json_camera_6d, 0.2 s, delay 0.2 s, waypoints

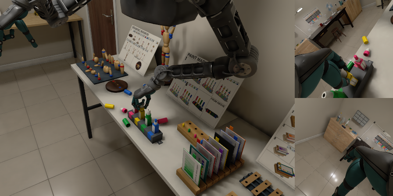R -445 -170 774, -1 84 54, -74 36 -57, 96, tips 15 -12 123, 23 106 124, 6 106 125, -10 40 66. L -29 45 1166, 0 84 54, 100 -4 7, 18, tips 15 -29 124, 24 -62 125, 6 -63 125, -10 -40 63. Base. Camera 1585, 1 -84 -54
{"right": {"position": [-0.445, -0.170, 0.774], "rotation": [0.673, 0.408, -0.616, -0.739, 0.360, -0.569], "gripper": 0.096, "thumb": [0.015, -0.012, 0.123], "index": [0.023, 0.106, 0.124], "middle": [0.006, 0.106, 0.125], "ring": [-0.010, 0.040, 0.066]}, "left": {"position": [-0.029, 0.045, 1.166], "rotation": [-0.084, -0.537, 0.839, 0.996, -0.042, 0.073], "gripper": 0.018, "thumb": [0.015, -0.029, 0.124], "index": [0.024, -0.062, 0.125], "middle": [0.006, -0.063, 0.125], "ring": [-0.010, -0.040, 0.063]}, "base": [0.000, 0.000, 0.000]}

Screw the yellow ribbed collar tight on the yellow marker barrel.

{"right": {"position": [-0.446, -0.170, 0.774], "rotation": [0.673, 0.408, -0.617, -0.739, 0.360, -0.569], "gripper": 0.096, "thumb": [0.015, -0.012, 0.123], "index": [0.023, 0.106, 0.124], "middle": [0.005, 0.106, 0.125], "ring": [-0.010, 0.039, 0.067]}, "left": {"position": [-0.030, 0.046, 1.166], "rotation": [0.611, -0.424, 0.668, 0.791, 0.336, -0.511], "gripper": 0.004, "thumb": [0.016, -0.046, 0.119], "index": [0.022, -0.053, 0.123], "middle": [0.006, -0.056, 0.122], "ring": [-0.010, -0.040, 0.058]}, "base": [0.000, 0.000, -0.001]}
